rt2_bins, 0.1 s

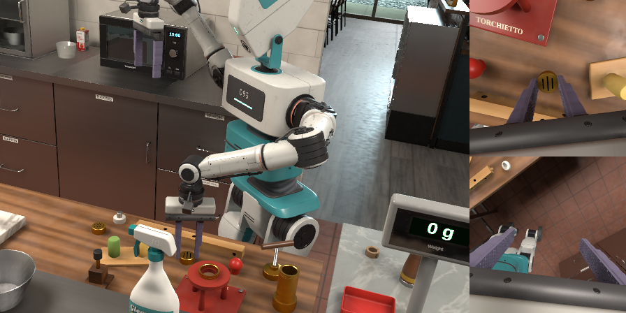R 365 -246 404, 0 0 -100, 0 -100 0, 128. L 465 245 27, 0 0 -100, 89 -45 0, 39. Camera 1078 1268 885, -53 -73 -42, -83 55 9

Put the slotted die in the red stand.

0 128 128 128 128 128 128 0 128 128 131 128 128 128 255
